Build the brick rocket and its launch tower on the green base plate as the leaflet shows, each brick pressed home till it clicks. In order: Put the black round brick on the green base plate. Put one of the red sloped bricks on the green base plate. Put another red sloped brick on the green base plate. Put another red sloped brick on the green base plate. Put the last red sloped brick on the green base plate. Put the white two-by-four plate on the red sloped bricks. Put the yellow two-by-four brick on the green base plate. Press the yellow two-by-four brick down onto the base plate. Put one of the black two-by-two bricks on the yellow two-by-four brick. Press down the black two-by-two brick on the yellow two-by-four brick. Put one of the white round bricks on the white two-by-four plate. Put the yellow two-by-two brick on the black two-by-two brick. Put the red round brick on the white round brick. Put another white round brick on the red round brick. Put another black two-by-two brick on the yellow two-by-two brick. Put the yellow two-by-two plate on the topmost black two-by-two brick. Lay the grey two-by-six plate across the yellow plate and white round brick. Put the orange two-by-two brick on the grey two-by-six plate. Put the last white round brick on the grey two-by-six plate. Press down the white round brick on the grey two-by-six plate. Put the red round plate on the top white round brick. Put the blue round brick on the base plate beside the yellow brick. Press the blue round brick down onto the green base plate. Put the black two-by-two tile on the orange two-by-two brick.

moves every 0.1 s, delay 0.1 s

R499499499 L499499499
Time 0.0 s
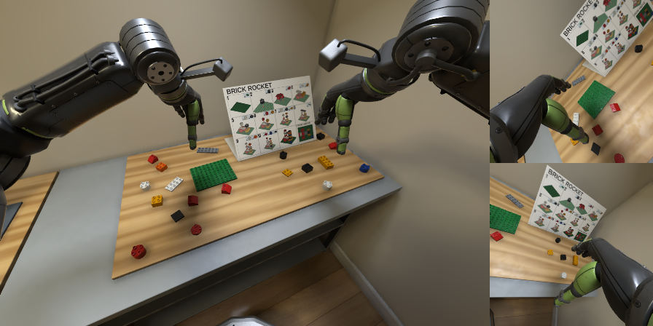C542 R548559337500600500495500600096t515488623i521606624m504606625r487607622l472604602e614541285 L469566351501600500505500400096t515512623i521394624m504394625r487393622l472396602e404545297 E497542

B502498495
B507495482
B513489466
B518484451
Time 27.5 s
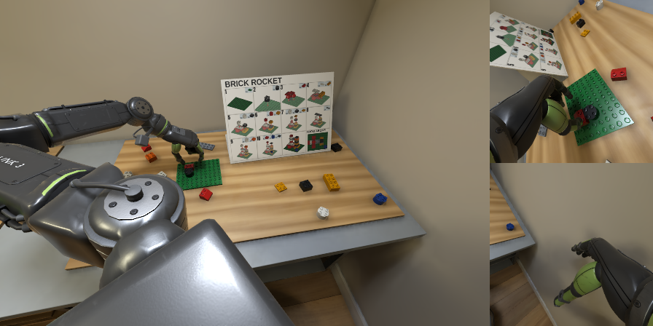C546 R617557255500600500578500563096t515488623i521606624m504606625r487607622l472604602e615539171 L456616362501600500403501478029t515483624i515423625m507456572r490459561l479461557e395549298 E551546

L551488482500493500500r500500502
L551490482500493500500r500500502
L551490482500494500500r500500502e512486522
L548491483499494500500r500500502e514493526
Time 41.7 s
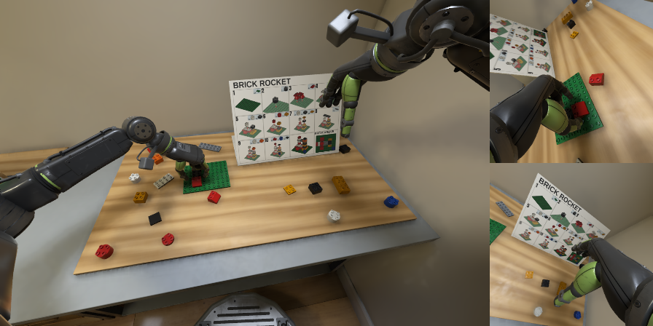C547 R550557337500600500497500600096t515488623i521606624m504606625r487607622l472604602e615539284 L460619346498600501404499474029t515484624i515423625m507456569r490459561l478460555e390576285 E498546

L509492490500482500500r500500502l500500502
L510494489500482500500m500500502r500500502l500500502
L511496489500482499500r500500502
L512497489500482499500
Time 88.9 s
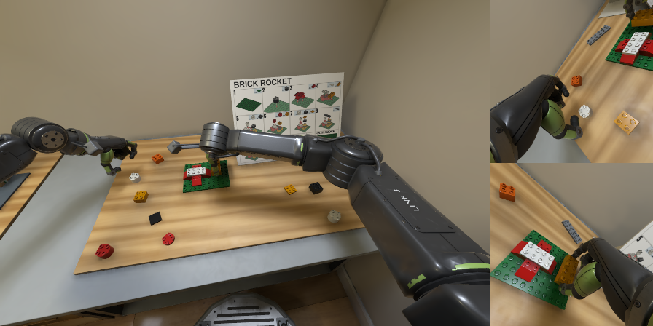C547 R475620357500600500482500598037t515512624i514583625m507545563r490543556l478542551e555570313 L404611351500600501470500405027t516482606i516423608m506456574r490460566l478461559e371563256 E498546

hold
R500503499
R499507498500500501500
R499508498499500502500
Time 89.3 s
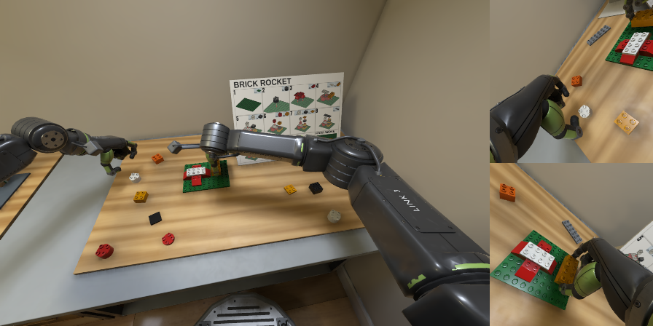C546 R475620357500600500482500598037t515512624i514583625m507545563r490543556l478542551e555570313 L404611351500600501470500405027t516482606i516423608m506456574r490460566l478461559e371563256 E498546

R499508499
R500506499
R500503499
R500501499
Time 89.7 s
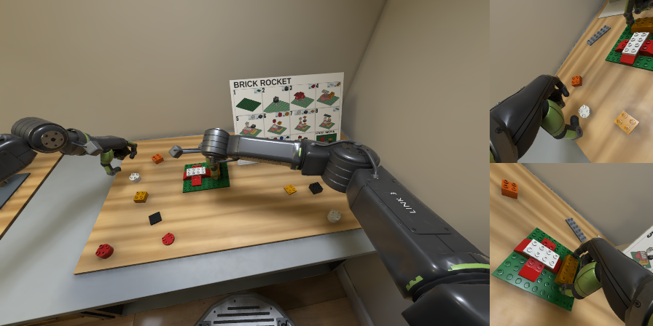C547 R474624357498600499482500598037t515512624i514583625m507545563r490543556l478542551e555573313 L404611351500600501470500405027t516482606i516423608m506456574r490460566l478461559e371563256 E498546

R500501499t502538490
R500502499
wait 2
R500502498
hold
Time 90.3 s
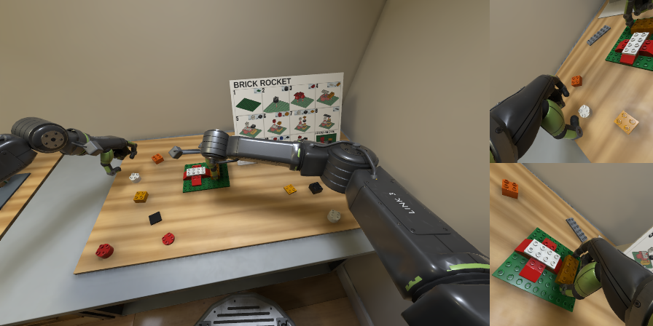C546 R474625357498600499482500598037t514511624i514583625m507545563r490543556l478542551e555573313 L404611351500600501470501405027t516482606i516423608m506456574r490460566l478461559e371563257 E498546

R500502497
hold
hold
hold
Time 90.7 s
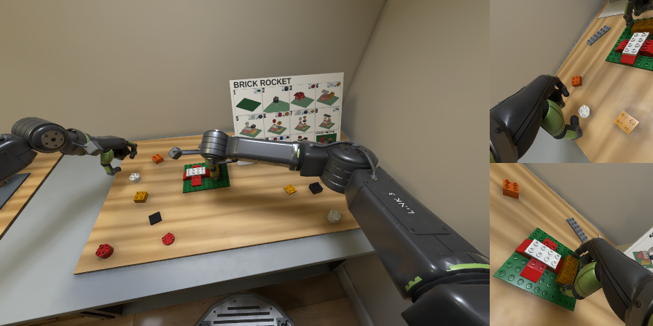C546 R473625357498600499482500598037t513512624i514583625m507545563r490543556l478542551e554573313 L404611351500600501470500405027t516482606i516423608m506456574r490460566l478461559e371563256 E498546

R501504497
R502508497
R502510497
R503513496
R504516496
